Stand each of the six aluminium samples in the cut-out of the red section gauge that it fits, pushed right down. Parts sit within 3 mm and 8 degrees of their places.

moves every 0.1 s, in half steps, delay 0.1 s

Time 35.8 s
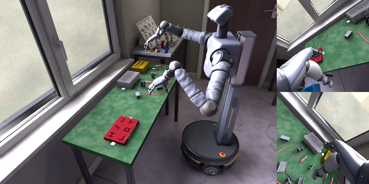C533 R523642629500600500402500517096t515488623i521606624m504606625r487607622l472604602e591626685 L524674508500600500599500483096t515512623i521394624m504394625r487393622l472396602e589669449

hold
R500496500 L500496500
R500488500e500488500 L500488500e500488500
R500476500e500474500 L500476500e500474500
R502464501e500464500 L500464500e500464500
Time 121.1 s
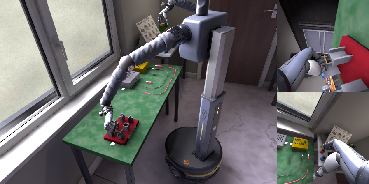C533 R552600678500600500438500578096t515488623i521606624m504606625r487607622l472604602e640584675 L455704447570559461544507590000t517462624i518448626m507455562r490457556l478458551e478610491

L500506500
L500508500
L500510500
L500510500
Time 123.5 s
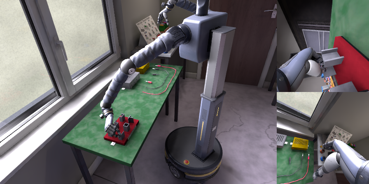C533 R552600678500600500438500578096t515488623i521606624m504606625r487607622l472604602e640584675 L455709448571559461544507590000t515464624i516444626m507454563r490457556l478458551e479617495

L500460500t500505500i499494499m500500504r500502506l500501502
L500472500t500502501m500501507r500502506l501502506
Li500499500m500500504r500500503l500501503
Lr500500502l501502503
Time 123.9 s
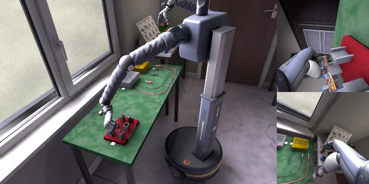C533 R552600678500600500438500578096t515488623i521606624m504606625r487607622l472604602e640584675 L455703448571559461544507590007t515469624i515438625m507456569r490460562l478460555e478609490

L501500498m499500502r500500502l501501503
hold
L501496498t500504500i499496500m500500502r500500502
L495482496t500513500i499488500m500500502r500500502l500500501
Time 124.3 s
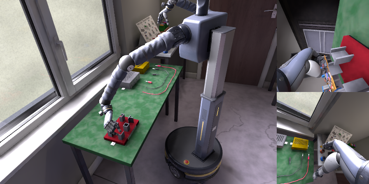C533 R552600678500600500438500578096t515488623i521606624m504606625r487607622l472604602e640584675 L455703448571559461544507590007t515468625i516438625m506456572r490459564l479461558e478609490

L490462493503498499500
L483442488i500492500m500501501
L478426481505500498500m500501501
L477422478506500496500
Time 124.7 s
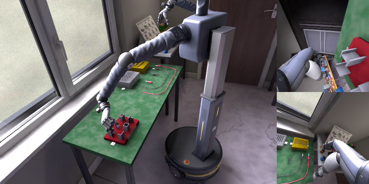C533 R552600678500600500438500578096t515488623i521606624m504606625r487607622l472604602e640584675 L453695446571559462543505590024t515480625i515426625m506456574r490460566l479462559e478603486

L479428479506500496500
L482442485
L487456490503500499500
L492476494
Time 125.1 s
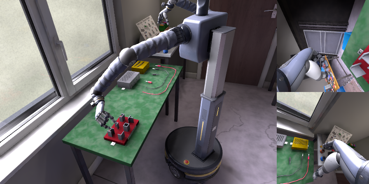C533 R552600678500600500438500578096t515488623i521606624m504606625r487607622l472604602e640584675 L448679442572559464544501590025t515481625i515425625m506457574r490460566l479462559e482594478

hold
hold
hold
hold
